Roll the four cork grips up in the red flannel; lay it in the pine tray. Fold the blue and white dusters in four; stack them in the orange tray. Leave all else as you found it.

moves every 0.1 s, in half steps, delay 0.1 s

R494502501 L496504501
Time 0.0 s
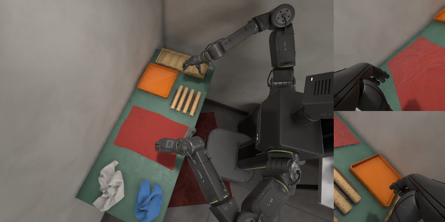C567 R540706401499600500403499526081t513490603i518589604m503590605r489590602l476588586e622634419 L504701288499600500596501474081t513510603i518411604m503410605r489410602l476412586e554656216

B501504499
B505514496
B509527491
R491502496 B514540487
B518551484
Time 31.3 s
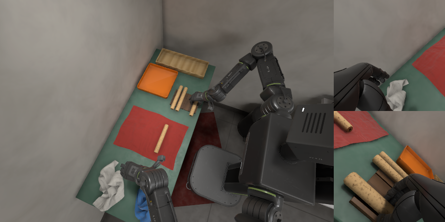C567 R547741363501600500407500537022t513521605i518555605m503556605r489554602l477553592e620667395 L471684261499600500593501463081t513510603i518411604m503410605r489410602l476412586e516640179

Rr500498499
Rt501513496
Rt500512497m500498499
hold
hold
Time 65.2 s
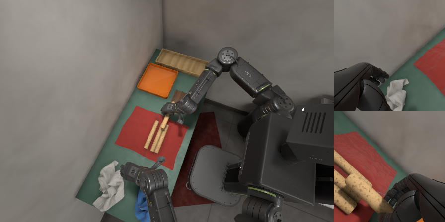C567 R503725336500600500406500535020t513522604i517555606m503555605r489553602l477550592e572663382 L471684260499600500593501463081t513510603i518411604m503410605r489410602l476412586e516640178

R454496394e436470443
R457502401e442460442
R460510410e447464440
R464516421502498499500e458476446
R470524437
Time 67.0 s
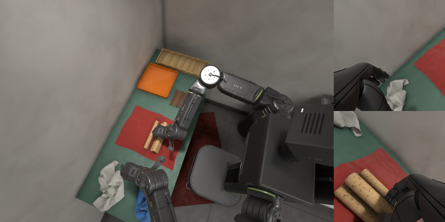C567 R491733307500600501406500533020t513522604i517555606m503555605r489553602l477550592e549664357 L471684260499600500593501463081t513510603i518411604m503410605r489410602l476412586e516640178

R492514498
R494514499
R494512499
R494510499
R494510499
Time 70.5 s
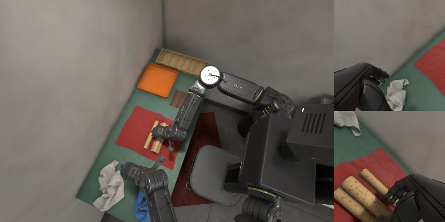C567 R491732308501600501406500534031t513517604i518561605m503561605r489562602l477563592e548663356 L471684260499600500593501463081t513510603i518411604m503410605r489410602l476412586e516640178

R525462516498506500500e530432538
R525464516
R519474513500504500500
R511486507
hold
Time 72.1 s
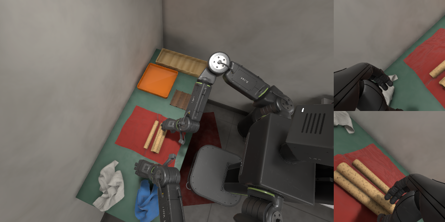C567 R505725314500600500407500537027t513521604i518560605m503561605r489561602l477563592e555650364 L482697264499600500593501463040t513488605i518435606m503435605r490435602l477434592e514643180

R537506515 L553568519t500498500i500504500m500504500e476502539
R537506515 L553568519t500498500e474500545
R537508515 L551568519500500498500t500491498i500505499m500503499e473504553
R536512513 L549568520t499500500i500500499m500501500e470508554
R534516511 L545568517i500498500e471514559
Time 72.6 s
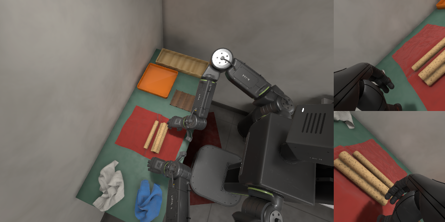C567 R514726318500600500407500537029t513519604i518561605m503561605r489561602l477563592e559650369 L493710268499600500593501463026t513479604i518441605m503440605r490440602l477437592e509647185

R533522508 L541566516t500505501i500497501
R532528506 L537564515
R532532504 L535564515
R532534504 L534564514
R526534504 L528560513
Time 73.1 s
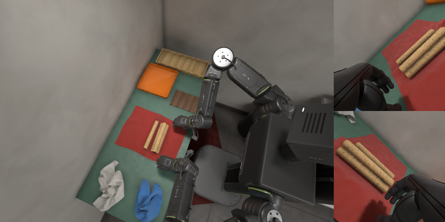C567 R522730320500600500407500537029t513519604i518561605m503561605r489561602l477563592e562652372 L503723272499600499593500463029t513481604i518440605m503440605r490440602l477437592e505653193

R520532503 L520554509e483524553
R510530502 L511548507e485518544
R504528501 L503544503e488516538
R498528500 L498540500e490512531
R496528499 L496538499
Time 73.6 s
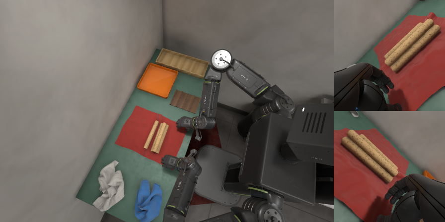C567 R526735320500600500407500537029t513519604i518561605m503561605r489561602l477563592e562657374 L507734274500600500593500463029t513481604i518440605m503440605r490440602l477437592e502659200

R496524499 L496532499
R496520499 L496526499
R496512499e517494516 L496516499
Re515488514
hold
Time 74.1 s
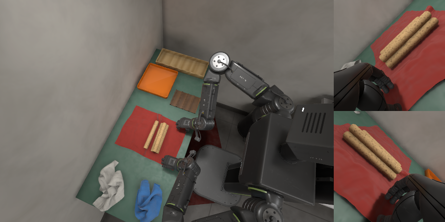C567 R526739320500600500407500537029t513519604i518561605m503561605r489561602l477563592e561659373 L507739274500600500593500463029t513481604i518440605m503440605r490440602l477437592e502663201

hold
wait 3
L496506499
L494508501
hold
hold
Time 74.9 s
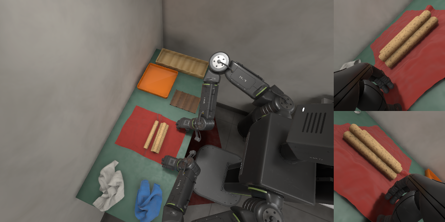C567 R526739320500600500407500537029t513519604i518561605m503561605r489561602l477563592e561659373 L507740274500600500593500463029t513481604i518440605m503440605r490440602l477437592e502663201

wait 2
R496506499 L496504499
R496508499 L496508499
R496514499 L496512499
R496518501 L496516499500500498500
R496520501 L496518499
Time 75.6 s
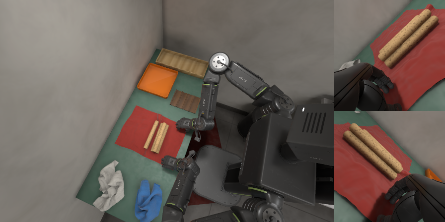C567 R526740320500600500407500537029t513519604i518561605m503561605r489561602l477563592e561659373 L507741274500600500593500463029t513481604i518440605m503440605r490440602l477437592e502663201

R496520501 L496518499
R496516499498500500500 L496516499
R496514499 L496512499
L496510499
R498510500 L496510499502502500500
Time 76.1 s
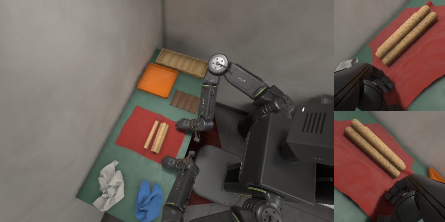C567 R526743320500600499407500537029t513519604i518561605m503561605r489561602l477563592e561662373 L507743274500600500593500463029t513481604i518440605m503440605r490440602l477437592e502665201

R498510500 L498510500
Lt500501500
R496508501i500499500 L496510499500500498500
Ri500500501m500501501l500499500 L496508501
Rt500504500i500498500m500499500r500495500l500495500 Lt500501501
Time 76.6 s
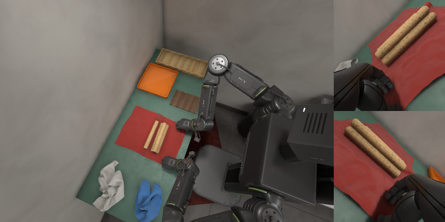C567 R526743320500600499407500537029t513519604i518561605m503561605r489561602l477563592e561662373 L507743274500600501593500463028t513481604i517440605m503440605r490440602l477437592e502665201

Rt501509499i500496500m500498500 Lt500501501
Ri500496499r500496500l500496500
Rt500505499m500498500r500497500l500497500
Rt499500500r500497500 Lm500499500
Rt500498500i500499500l501498500 Lt501502500
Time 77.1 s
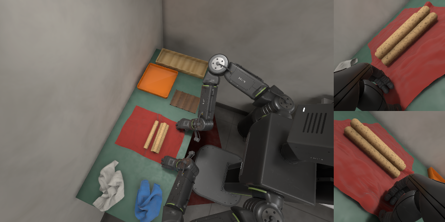C567 R526744321500600499407500537018t513527603i518557605m503559605r489555602l476557592e561662373 L507743274501600501593500463029t512481605i517440605m503440605r490440602l477437592e502665201

Rt500497501
Ri500500501
Rt500499500 Lt501500500i500501500m500501500r500502500l500502500
Rt501510497i500494498m500496499r500499500l500499500 Lt501496500i500505500m500504500r500505500l500505500
Rt502524491i499486496m500492498 L496508499r500505500l500505500
R496506499t504532483i499481493m500490497 Lt500496500i500505500m500504500r500505500l500505500
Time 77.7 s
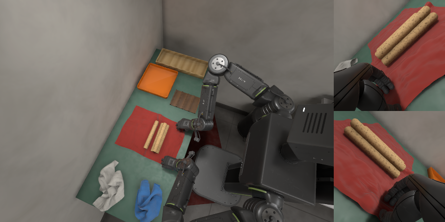C567 R526744321500600499407500537011t514531602i518554604m503555604r489553602l477555592e561662373 L507743274500600501593500463026t512480604i517442605m503442605r490443602l477441592e502665201

R494504501502500499500t503524486i499485494m500492497r500498500l500498500 L494508501t500496500i500505500m500504500r500505500l500505500
R494506501t503520488i500485495m501493498r500497500l500497500 L492508500t500496500i500505500m500504500r500505500l500505500
Ri500484494m501493498l500497500 L492508500t500495500i500505500m500504500r500505500l500505500
R494508501t503520488r500497500l500497500 L492508500t500495500i500505500m500504500r500505500l500505500
R492508500t503520488i498482493m500494498r500497500l500497500 L492508500498498501500t500495500i500506500m500504500r500505500l500505500
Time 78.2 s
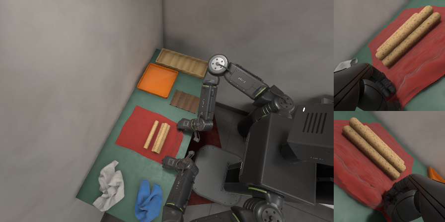C567 R525744321500600500407500537000t514542599i519550604m504548603r489550602l477551592e561662373 L506743275500600501593500463015t512476605i517449606m503448605r490451602l477449592e502665201

Rm500494498 L491508502t500495500i500506500m500505500r500506500l500505500
Rt503520487m500493498r500498500l500498500 Lt500495500i500507500m500505500r500506500l500505500
Rt503520487i492487494m500492497r500497500l500498500 L494508501t500495500i500507499m500505500r500506500l501505500
R496506499m501491497l500498500 Lt500494500i500507498m500505500r500505500l501505500
R496508501500502498500t504520487i493486494l500498500 L494508499t500494499m500505500l500505500
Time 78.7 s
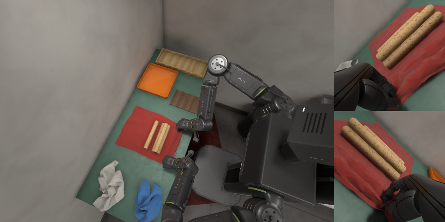C567 R525744321500600500407500537000t512545598i522546603m502548604r489545602l477547592e560662372 L506743275500600500593500463001t513470605i518457606m503456605r489459603l477456592e501665202

Ri495484493 Lt499498499m500505500l500503500
Rm501490496r500499500l500499500 L494510501t500492498i499503499m500501499
Rt505520486l500499500 Lt501477491i498511495m500503497
Rt505521486i495484492m501489495r500499500 Lt504465481i498518491m501507495
L494508499t506461476i499522488m501509495
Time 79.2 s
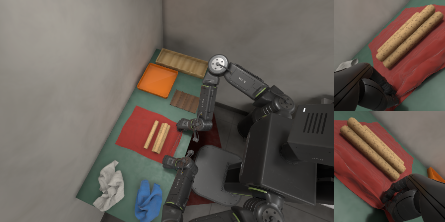C567 R525744321500600500407500538000t512545599i521546604m503549604r489544602l477545592e560662372 L505743275500600500593500463000t512467605i516457606m503459604r489462603l477460592e501665202

Ri496483492
R498508501i498481491l500499500
Rr500499500 L496508499t505462476i498523488
hold
hold
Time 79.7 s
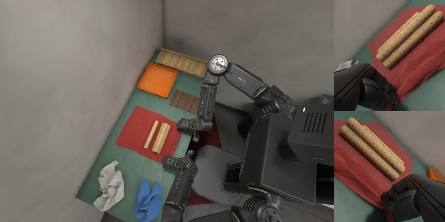C567 R525743321500600500407500538000t512545599i520547605m503549605r489543602l477544592e560662372 L505743275500600500593500463000t514466605i518456606m503461604r489462603l477460592e501665202

R496506499500498498500 L496504499500500498500
R496502501499498496500 L496500499499500496500
R494494501498498493500 L494494501498500493500
R491488502498498493500 L492488500498502491500i497524487m501508495
R491482502496498491500 L489484501496502491500
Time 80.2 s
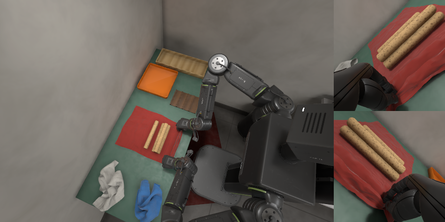C567 R524743321503600499407503537000t512545599i520547605m503549605r489542602l477544592e561661373 L505742275502600499593498463000t514465605i518456606m503461604r489462603l477460592e502665202

R489480503496500491500 L489482501497500489500
R486478505497500489500 L487480503497500489500
R482478506495500486500 L484480504495500486500
R480478505495500486500 L482480506495500486500
R483480504495500486500 L482480506495500486500
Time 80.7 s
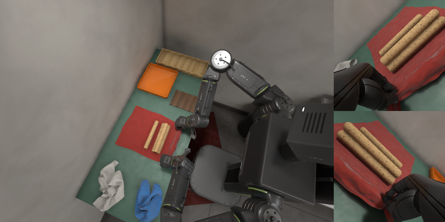C567 R523738322510599497408510537000t512545599i520547605m503549605r489542602l477544592e562657374 L503738275510599496592490463000t514465605i518456606m503462603r489462603l477460592e502661200

R484482504497500489500 L484482504497500489500
R487486503496500491500 L486486505496500491500
L491492502
hold
Rm501488495
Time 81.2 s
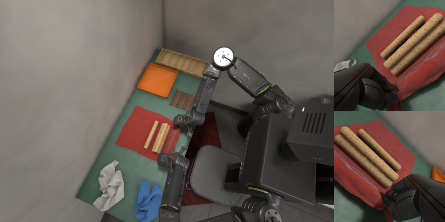C567 R521734322516598494408517536000t512545599i520547605m503549605r489542602l477544592e563653374 L501734276516598494591483463000t514465605i518456606m503462603r489462603l477460592e502657200

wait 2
Rt506521486 L494504501
R491500502499500498500e521482515 L491500502501500496500e499482520
R487496503498500493500 L487496503499500494500
R480490507497500489500l500499500 L480492505496500491500
R475484510497500487500 L475488508495500486500
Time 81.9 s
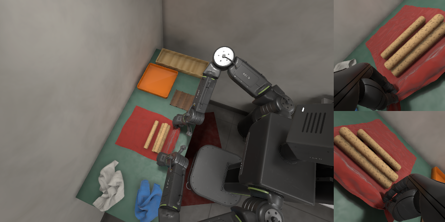C567 R520734323517598493409519536000t512545599i520547605m503549605r489542602l477544592e563652374 L501733277517598494591482463000t514465605i518456606m503462603r489462603l477460592e502656201

R470482511495500486500 L471484509493500486500
R469482511495500486500 L469482511494500484500
R469484511494500484500 L469484511494498484500
R466486512494500484500 L468486513494500482500
R464490512494500482500 L466490512494500482500
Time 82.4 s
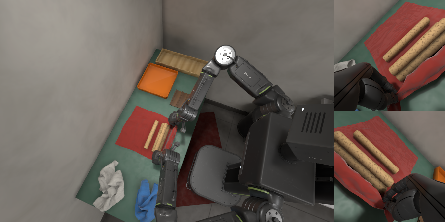C567 R516730325527596490411529535000t512545599i520548605m503549605r489542602l476543592e563649373 L496730278527596489589471465000t514465604i519456606m503462603r489462603l477460592e502653203

R462492513494500482500 L464492514494500482500
R461494515492500482500i496480490e507492504 L462496513492500482500e494484540
R461496515492500482500 L461496515492500482500
R462498513492500482500 L461498515492500482500
R462502513494500484500t506521485 L464502514494500484500
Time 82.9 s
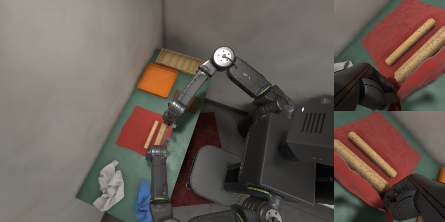C567 R509727327539591485415542533000t512546599i520548605m502549605r489542602l476543592e560649370 L490727281539591485584458466000t514465604i519456606m503462603r489462603l477460592e501653208

R462506513495500486500 L464508514495500486500
R464510514495500488500 L464510512497500487500
R464512514497500489500 L464512512497500489500
R464514512497500489500 L464512512497500489500
R464514512497500489500 L464514514495500488500
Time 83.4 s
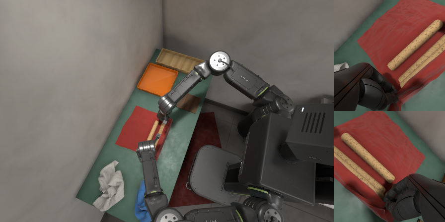C567 R503728330548586481420552531000t512546599i519548605m502549605r489542602l476543592e556653367 L483728283548586482580448468000t514465604i519456606m503462603r489462603l477460592e500656214

R466514512497500489500 L466514512495500488500
R469512511496500491500 L470512511496500491500
R475510508498500493500 L477510509498500493500
R482508506499500496500
hold
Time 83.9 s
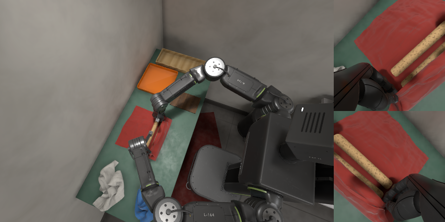C567 R497729332554581479424558530000t512546599i519548605m502549605r489542602l476543592e553658363 L477730286554581479576442470000t514465604i519456606m503462603r489462603l477460592e499660221

hold
L496504501
hold
hold
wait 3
R494504501
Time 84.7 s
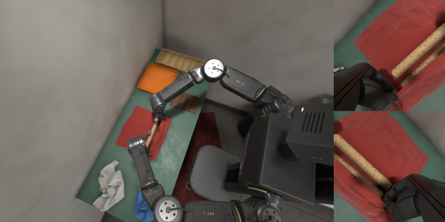C567 R496730332555581479425559530000t512546599i519548605m502549605r489542602l476543592e552658362 L477730286554581479575442470000t514465604i519456606m503462603r489462603l477460592e499660222

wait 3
R491504502 L491504502
R487504503 L487506503
R480506505 L482508506
R475508508 L475510508
R471510509500502500500 L473510510
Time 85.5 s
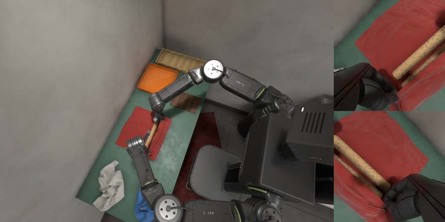C567 R495730333555581479425559530000t512546599i519548605m502549605r489542602l476543592e551659361 L475730287555581479575441470000t514465604i519456606m503462603r489462603l477460592e499661223

R470510511 L471510509
R471510509e504494507 L473510510e503488530
R471510509e506494508 L473510510499500498500
R473508508e504492507 L475508508
R478508507500500500500 L480506507
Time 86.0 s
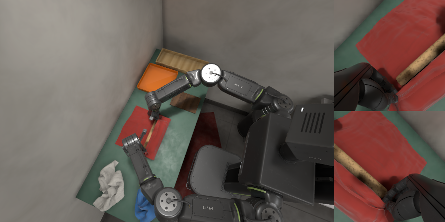C567 R490731335555581478425559530000t512546599i519548605m502549605r489542602l476543592e549661358 L471731289555581478575441470000t514465604i519456606m503462603r489462603l477460592e500662228

R484506504 L486506505
R489504503
hold
L494504501
hold
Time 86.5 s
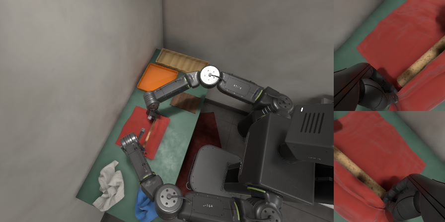C567 R488732336555581478425559530000t512546599i519548605m502549605r489542602l476543592e548662356 L469732289555580478575440470000t514465604i519456606m503462603r489462603l477460592e500663230

hold
hold
hold
R489506501 L493506502
R485508502 L489508503
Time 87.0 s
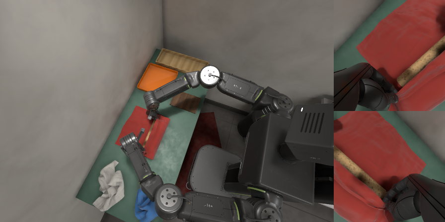C567 R488732335555581478425559530000t512546599i519548605m502549605r489542602l476543592e548662356 L469732289555580478575441470000t514465604i519456606m503462603r489462603l477460592e500664230

R480512505 L482512506500500500500
R475514508 L477514509
R473516510 L475516510501500502500
R471516509 L474516512
R469518509 L473516510
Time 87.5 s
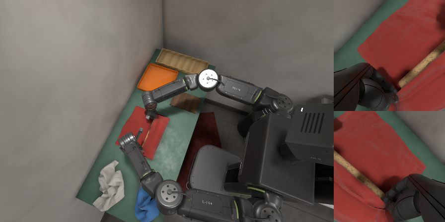C567 R485733337555581478425559530000t512546599i519548605m502549605r489542602l476543592e547665353 L466733291555581478575441470000t514465604i519456606m503462603r489462603l477460592e500666233

R471520509501500502500 L475518510501500502500
R471520507 L475520508
R473522508501500504500 L477522509501500504500
R476522506 L477522509
R475522508503500505500 L480522507501500504500
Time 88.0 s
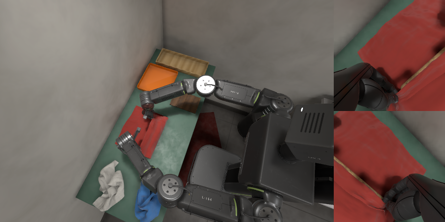C567 R481736338553582478424558530000t512546599i519548605m502549605r489542602l476543592e544669348 L462736292553582479576443470000t514465604i519456606m503462603r489462603l477460592e502669238

R478520507 L482520508
R480518505 L482516506501500502500
R483512504
hold
hold
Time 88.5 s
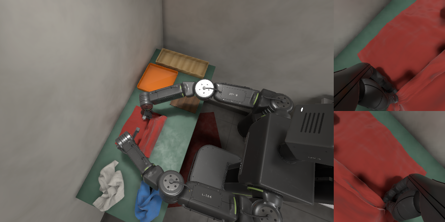C567 R479739339552583479423556531000t512546599i519548605m502549605r489542602l477543592e543672345 L460739293552583480577444470000t514465604i519456606m503462603r489462603l477460592e503672242

hold
hold
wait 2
R492506500
hold
hold
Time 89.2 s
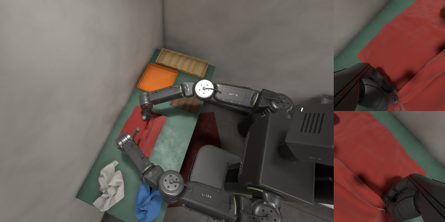C567 R479739339552583479423556531000t512546599i519548605m502549605r489542602l476543592e543672344 L460739293552583480577444470000t514465604i519456606m503462603r489462603l477460592e503672242

Rt505518489i497482492m502489495
Rt504515492i497484493m501490496
Rt504516490i497483492r500499500
Ri498482492m501489495
Rt506517488i499480491m502488494
Ri496481491
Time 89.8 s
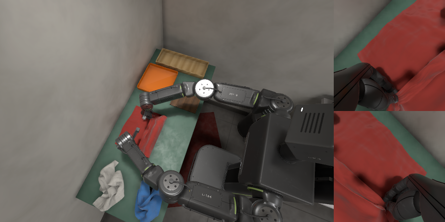C567 R479739339552583479423556531000t511546599i520548606m502549606r489542602l476543592e543672345 L460739293552583480577444470000t514465604i519456606m503462603r489462603l477460592e503672242

Rt505514492i497483493m502489495
hold
hold
Rt504516490i495483492
Rt504517490m501488494
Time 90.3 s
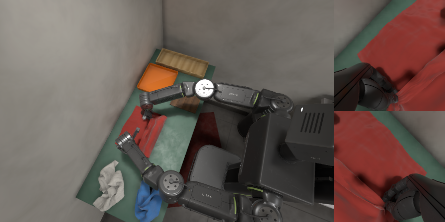C567 R479739339552583479423556531000t512546599i521547606m503549606r489542602l476543592e543672345 L460739293552583480577444470000t514465604i519456606m503462603r489462603l477460592e503672242

Rt504518489i494483492
Rt505518488r500499500l500499500
Rt505519487m500486493
Rt505520486i495485492
hold
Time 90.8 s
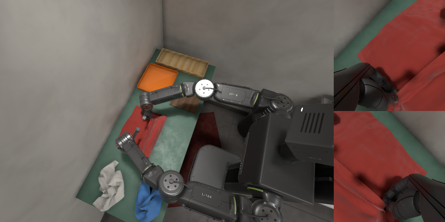C567 R479739339552583479423556531000t511547599i521543604m502550606r489541602l476543592e543672345 L460739293552583480577444470000t514465604i519456606m503462603r489462603l477460592e503672242

Rt507521485i496483491m503486493
hold
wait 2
R491506502502500500500r500499500
R491508504501500502500 L493508502501500502500
R489510503503500505500t508521485 L491510502503500505500
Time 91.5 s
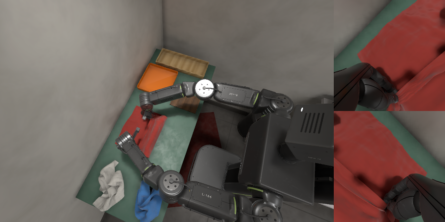C567 R479739339552583479423556531000t510547599i519543604m500549606r489540602l476542592e543672345 L460739293552583480577444470000t514465604i519456606m503462603r489462603l477460592e503672242

R489514503504500507500 L491512502504502507500
R491514504504500509500t507519488i497484492m504486494 L492514500504502509500
R493516502506498510500t506516490i498486493m504487494 L494514501503500511500
R496514501505500512500t505511494i498489495m503489495l500499500 L494516499503500511500
R498514501505500512500t504506497i498491496m501489495 L499514498503500511500
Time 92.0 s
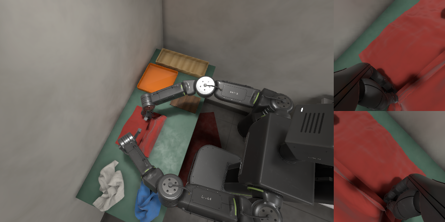C567 R479741339547586482420550532000t510547599i518544605m502550607r489540602l476542592e545671348 L459741293546587481580450468000t514465604i519456606m503462603r489462603l477460592e502671238

R500514500504500509500t504501500i498494498m501491496 L499514498504500509500
R500512500502500507500t503495502i498498499m501492496 L499512498504500507500
R498510501503500505500m502492497 L497512497503500505500
R491502504500500498500t504497502i499496498 L492504500499500498500
Rt504498502
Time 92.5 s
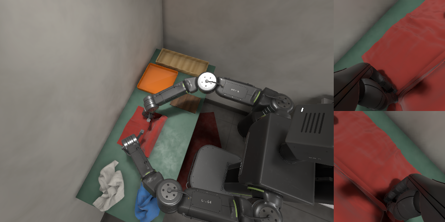C567 R479742339541590484417544533000t510547599i519544605m502550608r489540602l476541592e546669353 L460742293541590484583456467000t514465604i519456606m503462603r489462603l477460592e501670234

Rt504499501i498495498m501491496
Rt504500501
Rt504501500i498494498
Rt504502499i499493497m502490495
Rt505503499i499492497
